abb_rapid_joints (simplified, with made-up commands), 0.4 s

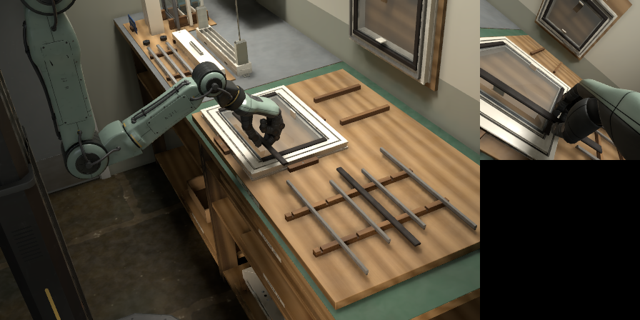R joints 0 -9 123 0 -75 -1, 514 15 114, 4 -2 -100, 100 1 4, 11, tips 19 40 149, 31 70 150, 9 71 150, -13 52 68. Torso joints 779. Base. Camera 39 -1225 979, 25 78 -57, 92 -37 -10
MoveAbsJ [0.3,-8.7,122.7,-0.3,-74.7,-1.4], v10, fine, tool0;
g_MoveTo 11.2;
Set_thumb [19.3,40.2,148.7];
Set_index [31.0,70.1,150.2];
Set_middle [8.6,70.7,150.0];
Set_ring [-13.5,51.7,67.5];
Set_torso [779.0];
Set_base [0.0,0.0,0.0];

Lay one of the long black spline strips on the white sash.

MoveAbsJ [-16.7,-9.7,121.2,-10.8,-74.3,15.5], v300, fine, tool0;
g_MoveTo 0.0;
Set_thumb [20.5,52.9,145.5];
Set_index [29.7,64.0,148.1];
Set_middle [8.1,65.3,147.4];
Set_ring [-13.5,51.8,67.6];
Set_base [-0.1,0.0,0.0];
